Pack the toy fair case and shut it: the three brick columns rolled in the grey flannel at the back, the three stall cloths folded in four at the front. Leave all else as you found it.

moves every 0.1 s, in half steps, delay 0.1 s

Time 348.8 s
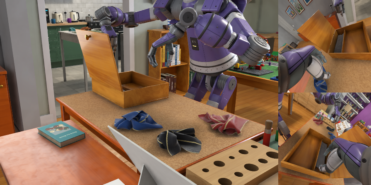C517 R463559636500600500541500409022t515521624i515572625m506543574r490540566e488522719 L524559538500600500596500472036t515478624i521428625m504427625r487427621e612543522

B495511500
R504498498 B494516500
L501500498 B492521500
B490524500
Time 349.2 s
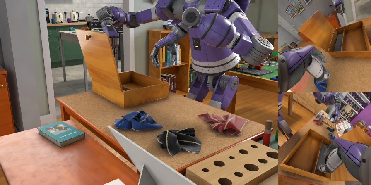C517 R468559633500600500541500409022t515521624i515572625m506543574r490540566e494522715 L528559535500600500596500472036t515478624i521428625m504427625r487427621e617543518

B488527499
B487531499
B486534500
B485537500
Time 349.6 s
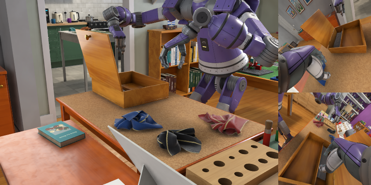C517 R478559627500600500541500409022t515521624i515572625m506543574r490540566e505522708 L538559528500600500596500472036t515478624i521428625m504427625r487427621e628543511

B484538500
B484539499
B483540500
B484539500
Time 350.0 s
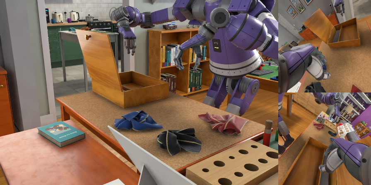C517 R493559617500600500540500409022t515521624i515572625m506543574r490540566e520522698 L552559519500600500596500472036t515478624i521428625m504427625r487427621e643543501

B484539500
B484539499
B485536499
B486534500
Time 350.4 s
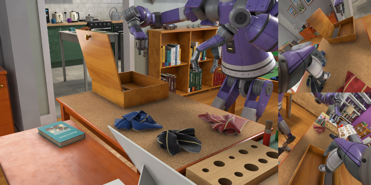C517 R507559607500600500540500409022t515521624i515572625m506543574r490540566e534522689 L567559509500600500596500472036t515478624i521428625m504427625r487427621e657543491

B487532500
B488528500
B489525499
B491521500
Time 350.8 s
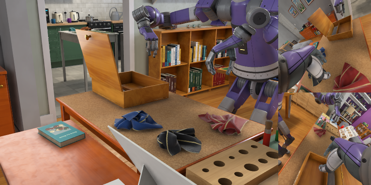C517 R519559600500600500540500409022t515521624i515572625m506543574r490540566e545522682 L578559501500600500596500472036t515478624i521428625m504427625r487427621e668543484

B493517500
B495512500
B497508500
hold
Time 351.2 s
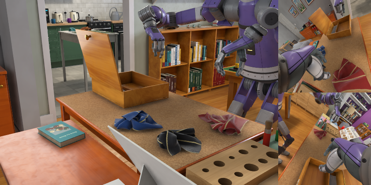C517 R525559596500600500540500408022t515521624i515572625m506543574r490540566e550522678 L584559497500600500596500472036t515478624i521428625m504427625r487427621e673543481

hold
hold
hold
hold
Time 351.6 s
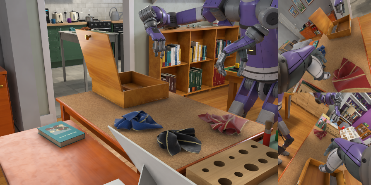C517 R525559596500600500540500409022t515521624i515572625m506543574r490540566e550522678 L584559497500600500596500472036t515478624i521428625m504427625r487427621e673543481

hold
Rt500499501i500502501m500500502
Rt500491502i501509502m500500512r500499505
Rt500479502i502521502m499516536r499503528
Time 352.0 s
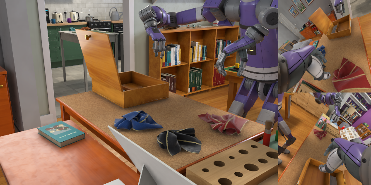C517 R525559596500600500540500409023t515520625i515574626m506543575r490540566e550522678 L584559497500600500596500472036t515478624i521428625m504427625r487427621e673543481

Rt501475500i502527499m498547548r498531552
Rt500476497i502522497m498559537r497559549
Ri504513497m499548516r499558527
Ri502506498m500523501
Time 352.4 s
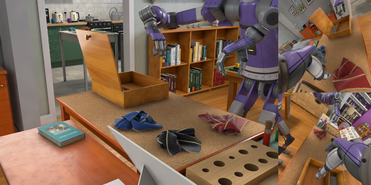C517 R525559596500600500540500409089t515493625i518602625m504591626r488579622e550522678 L584559497500600500596500472036t515478624i521428625m504427625r487427621e673543481

Rt500497499i503502499m500509499r500517498
Rr500509499
hold
hold
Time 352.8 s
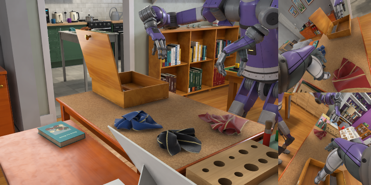C517 R525559596500600500540500409096t515488623i521602626m504606625r488606622e550522678 L584559497500600500596500472036t515478624i521428625m504427625r487427621e673543481

R509504487500494500500t500506502i500501500m500498500r500499500 L503506502500502500500t500499500i500501500m500501500r500501500
R520510470500488500500t500512501i500496500m500493500r500493500 L507512507500504500500t500497500r500502500
R532516452500482500500t500515501i500491500m500488500r500488500 L514520512500506500500t501487497i500506499m500503499
R540520440500478500500t500511500i500490500m500488500r500489500 L517526514500508500500t500498500i500501500m500501500
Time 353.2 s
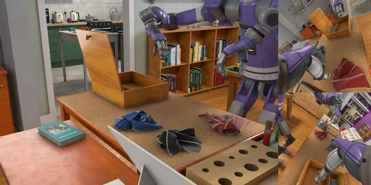C517 R528561592500600500545500411089t515496625i521599626m504602625r488602622e548526674 L585561498500600500595500470033t515477624i521428625m504428625r487428621e675543481

R546522435500474500500t500510499i500491499m500488500r500489500 L519530515500510500500t500490498i500506499m500503499
R547522433500474500500t500512500i500490500m500488500r500489500 L519530515500510500500t499506502i500499501m500501501
R546522435500474500500t500514500i500490500m500488500r500489500 L519528515500510500500
R547522433500474500500t500513500i500488500m500488500r500489500 L519528518500510500500t500507501
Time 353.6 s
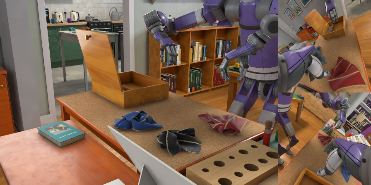C517 R537565578500600500561500420060t515511624i521586626m504587625r488588622e543535660 L589567501500600500593500464025t515471624i521432625m504430625r487429621e680544483

R545522432500474500500t500510500i500489500m500488500r500488500 L519528518500510500500t500503500
R544522433500474500500t500509500i500488500m500488500r500488500 L519528515502508501500
R546524435498474499500t500498500i500499500m500498500 L519530515502508501500
R546524435497472501500t501509498i500493498m500497499r500493500 L519530515500510500500
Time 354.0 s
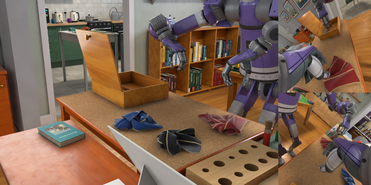C517 R546570565500600501575500434033t515523624i521572626m504572625r488573622e541542645 L593573505500600500591500457031t515476624i521431626m504430626r487429621e685544485

R542528437500474500500t500500499i500496500m500497500r500498500 L519532518500510500500
R540534436500472500500t500503500m500495500r500497500 L518534519500510500500
R539540437500472500500t500501501m500496501 L517538518500508500500
R537544441499474502500t501512498i500493498m500497499e509512429 L517538518500508500500
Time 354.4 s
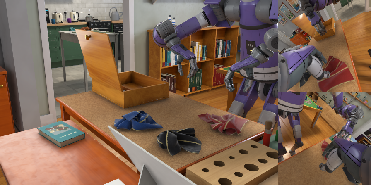C517 R555576551500600500586500449028t515525624i521568626m504569625r488569622e542546629 L597579508500600500587500451031t515476624i521431626m504430626r487429621e689545487

R535546440500472500500t500500501i500499500m500499500 L518542519500508500500
R534546438500472500500t499499501m500499500 L518540519500508500500
R535548440498472499500t499495501 L518542519500508500500
R534546441497474501500 L516540520500510500500
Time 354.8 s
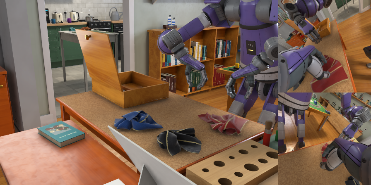C517 R562586539500600501595500467024t515528625i521566626m504567625r488568622e545548613 L601588512500600500584500446031t515476624i521431626m504430626r487429621e693546489

R535548440499474502500 L516540520500510500500
R534546441499474502500 L517538518500508500500
R529536452500478500500 L514532514501506498500
R519526467500484500500 L509522511500504500500
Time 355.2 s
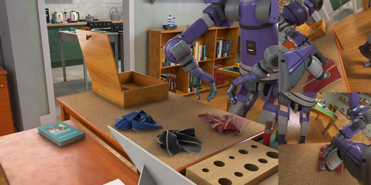C517 R570595527500600500599500486025t515527624i521566626m504567625r488568622e552549597 L604596516500600500581500441031t515476624i521431626m504430626r487429621e695547491

R509514482 L504512508
L502504504500502500500
hold
hold
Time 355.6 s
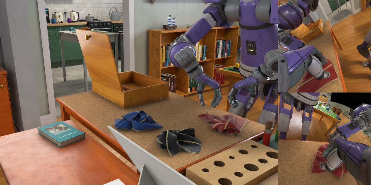C517 R571598523500600500600500491025t515527624i521566626m504567625r488568622e553549594 L605598517500600500580500440031t515476624i521431626m504430626r487429621e695547492

hold
hold
R500506500 L500506500
R500514500 L500514500
R500522500500498500500 L500524500
